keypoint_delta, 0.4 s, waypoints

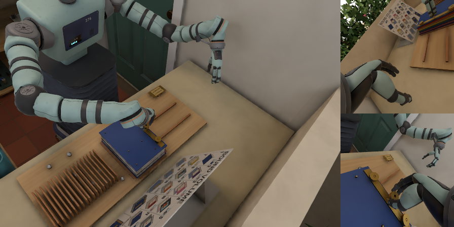R -16 743 523, 1 100 0, 56 0 83, 17, tips 13 24 104, 21 53 105, 5 54 105. L 255 691 774, 0 100 0, -19 0 98, 60, tips 13 -3 104, 18 -76 105, 4 -76 105. Base. Camera 858, 8 78 62, 99 -10 0

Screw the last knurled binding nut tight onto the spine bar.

R498506499507500513492500489t501509498i499495499m500494498 L499500500501499495500499504t500499500i500500500m500500500 B500500500
